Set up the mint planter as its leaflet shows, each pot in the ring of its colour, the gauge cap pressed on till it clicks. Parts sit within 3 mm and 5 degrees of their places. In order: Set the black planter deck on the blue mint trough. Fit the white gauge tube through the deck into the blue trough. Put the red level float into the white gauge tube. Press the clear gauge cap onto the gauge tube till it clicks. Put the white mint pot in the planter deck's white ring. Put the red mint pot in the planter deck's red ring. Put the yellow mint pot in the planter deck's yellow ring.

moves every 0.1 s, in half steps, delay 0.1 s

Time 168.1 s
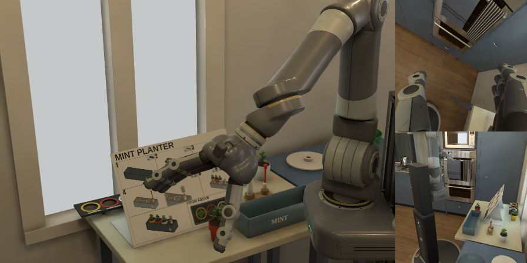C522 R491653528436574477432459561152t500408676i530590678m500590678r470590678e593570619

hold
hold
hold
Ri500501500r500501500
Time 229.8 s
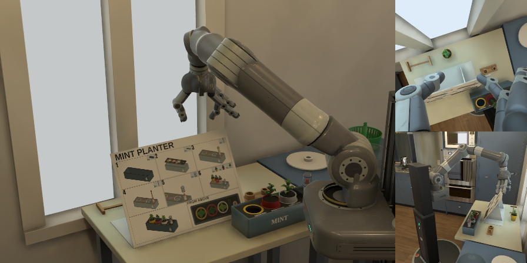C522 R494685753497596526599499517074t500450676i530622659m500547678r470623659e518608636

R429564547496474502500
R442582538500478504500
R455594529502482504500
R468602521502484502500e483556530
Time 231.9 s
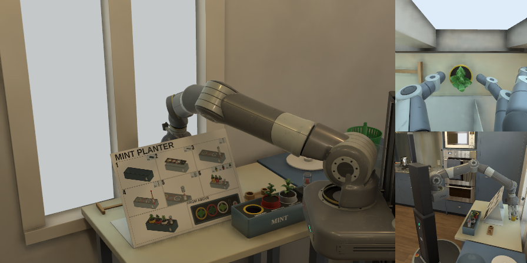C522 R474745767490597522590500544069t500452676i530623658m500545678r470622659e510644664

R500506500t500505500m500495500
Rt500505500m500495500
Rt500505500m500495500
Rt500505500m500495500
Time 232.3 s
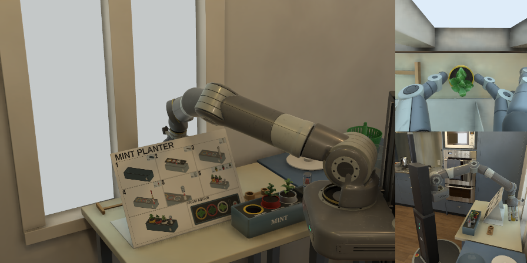C522 R474748767489597522590500544058t500458676i530625657m500539678r470622659e510645664

Rt500505500m500500501
Rt500506499i500498502m500490498r500502498
Rt500515497i500494505m500475493r500498501
Rt500523493i500493506m500461486r500495504
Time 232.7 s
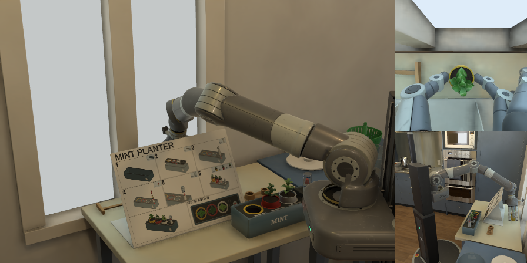C522 R474748767489597522590500544053t500461676i530623658m500537678r470621661e510645664

Rt500524493i500492506m500462486r500492506
R500494500t500526492i500492506m500462486r500494504
R500478500i500492506r500496503
R500456500i500492505r500499500
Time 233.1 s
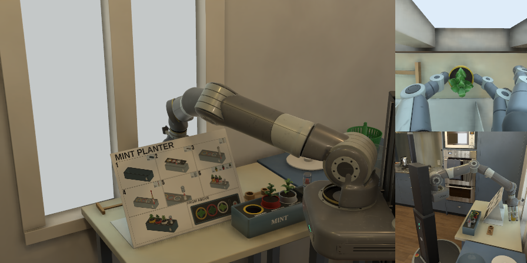C522 R474746767489597522590500544051t500462675i530613666m500536677r470607671e510644664

R500426498i500492505r500501499
R500404498i500492505e507454487
R502394498i500492505e509454487
R504394498i500492505r500504497e513454491
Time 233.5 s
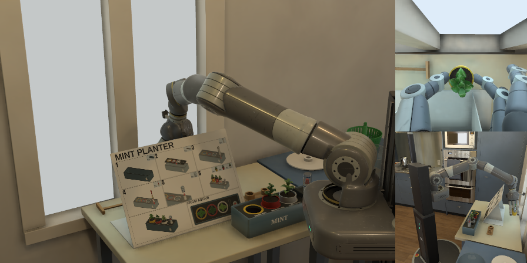C522 R474730767489597523590500544051t500462675i530605671m500536677r470603673e511637661

R506392499i500492504e515454492
R508392497498504500500
R511392493498508500500
R517394490498510500500i500497501
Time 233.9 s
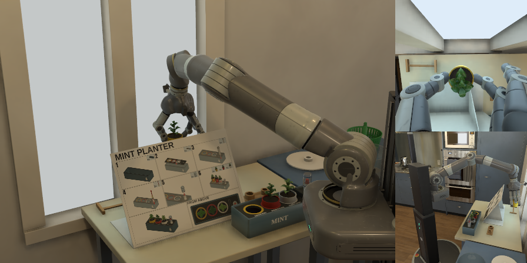C522 R476706766489597522591500542051t500462675i530597676m500536677r470602674e514626658

R524396482500514500500
R533402475500516498500
R542412462498518498500
R553426451498522500500
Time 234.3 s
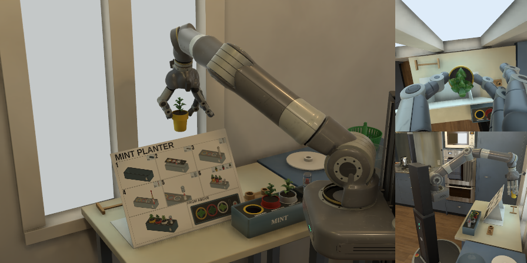C522 R482683761492597524595500532051t500462675i530594676m500536677r470602674e518615653

R563446438500526498500e510454427
R570466427500528498500e507460416
R571490423498528498500e509468416
R573510423498532498500e507478418
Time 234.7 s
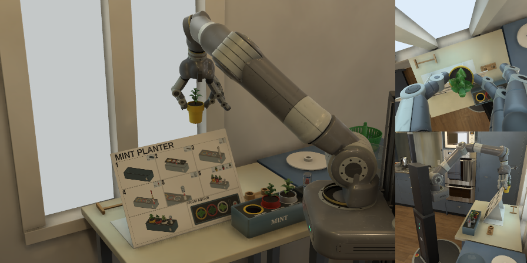C522 R496673747496597525599501513051t500462675i530594676m500536677r470602674e521604636

R570526425498534498500e500490422
R566538425498534498500e494502425
R564550428498532498500
R561560434498532498500
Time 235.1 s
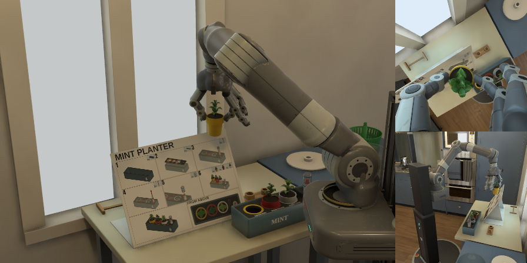C522 R512680731502597525599501488051t500462675i530594676m500536677r470602674e522600618

R557566438498530496500
R553570439498528498500
R550576443498526498500
R550580449500522498500
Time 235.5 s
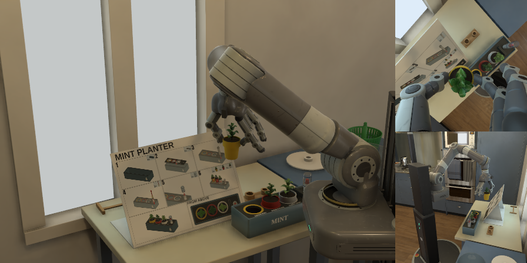C522 R526697715508597523593501464051t500462675i530594676m500536677r470602674e518607603

R545584453500520498500
R541586454498516498500
R539586460498514500500
R536582468500512500500
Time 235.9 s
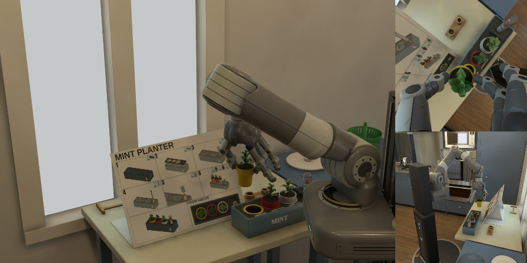C522 R535717705512597521587500452051t500462675i530594676m500536677r470602674e513615599

R527564475500508500500
R516542482500504500500
R509518491
hold
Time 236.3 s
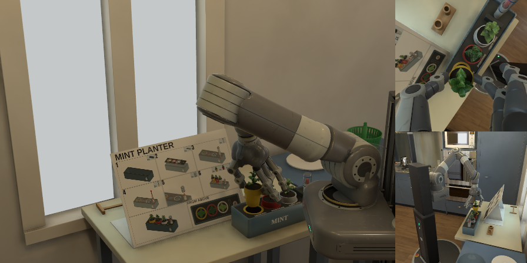C522 R540727701513597521585500448051t500462675i530594676m500536677r470602674e511619599

hold
hold
R500512502500502500500
R500526502
R500536502
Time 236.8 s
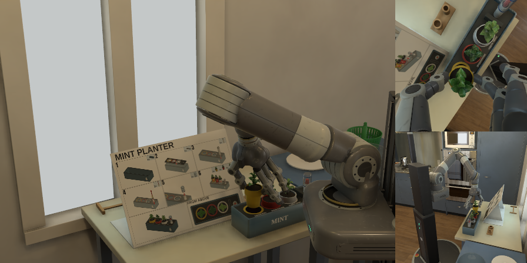C522 R540729701513597521585500447051t500462675i530594676m500536677r470602674e510621600

R502542500
R502542500
R500538500
R500530500
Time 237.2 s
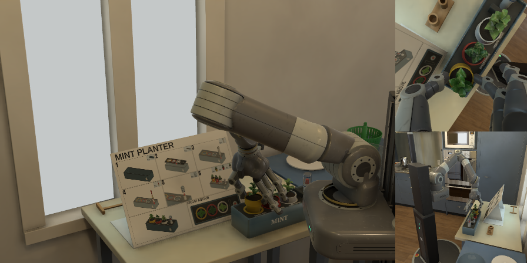C522 R540737702513597521585500447051t500462675i530594676m500536677r470602674e507624603

R500520500
hold
hold
hold
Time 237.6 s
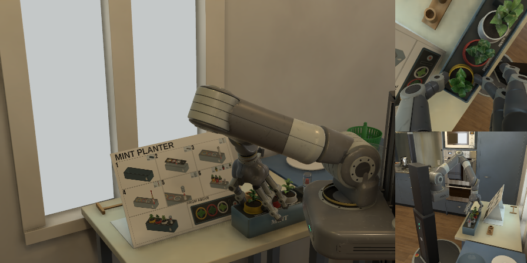C522 R540742702513597521585500447051t500462675i530594676m500536677r470602674e506627604

R500500498500498500500t500513497m500480495r500503498
Rt500499500m500499500r500501500
R500500500t500498500m500501500
Rt500497500m500502500
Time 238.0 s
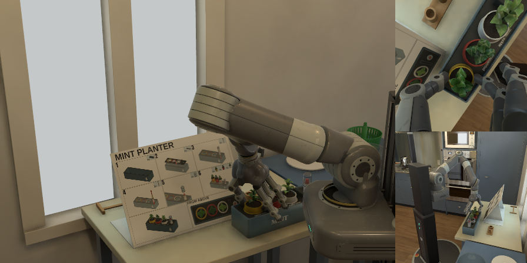C522 R540742701513597521585500448054t500460675i530594676m500537678r470601675e506627604

Rt500498500m500502500
Rt500498500i500502499m500502500
R500498500t500496500i500507497m500504500r500505497
R500484500t500495500i500518490r500513491
R500468500i500520488m500503500r500515489
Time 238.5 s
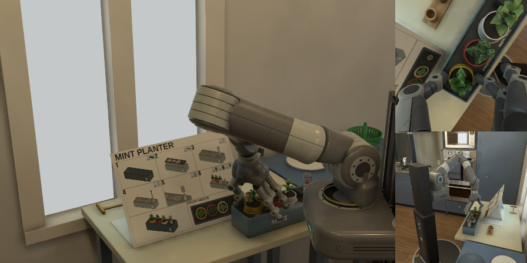C522 R540741702513597521585500448061t500457675i530598675m500541678r470604673e506627604

R500450500t500498500i500519488r500510493
R500434498t500496500i500513490m500504500r500511491
R495424489t500488500i500509493m500512500r500509493
R488420479i500504496m500512500
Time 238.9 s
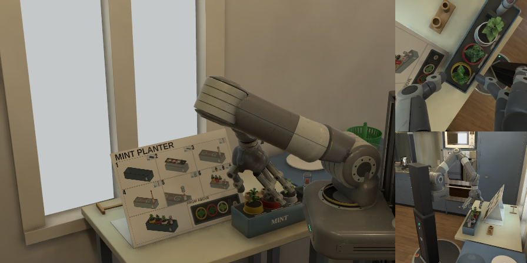C522 R540729701512597521585500448068t500453675i530620661m500544678r470619662e510620600

R481422470i500505496
R477432469t500495500
R483450474i500505496r500501499
R490468481i500504496r500501499
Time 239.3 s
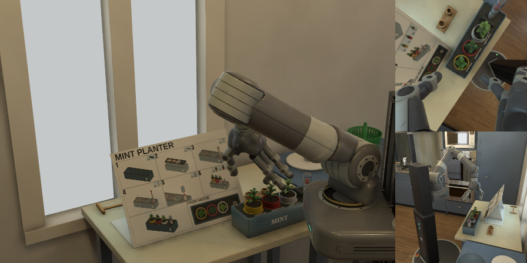C522 R535712695512597522586501448088t500443675i530622660m500555678r470624658e517614588

R495484491i500502498
hold
hold
hold
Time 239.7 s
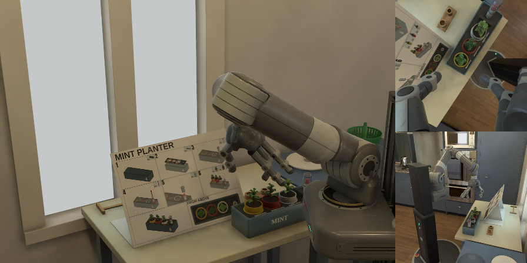C522 R535709693513597521585500448089t500442676i530624657m500555678r470625657e520614584

hold
hold
hold
hold
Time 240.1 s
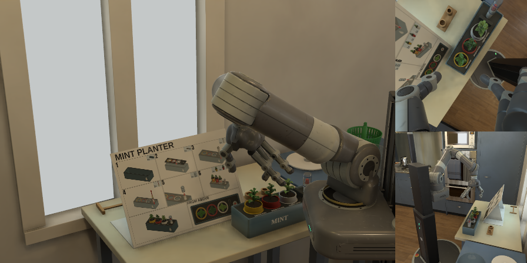C522 R535709693513597521585500448089t500442676i530624657m500555678r470625657e520614584

hold
hold
hold
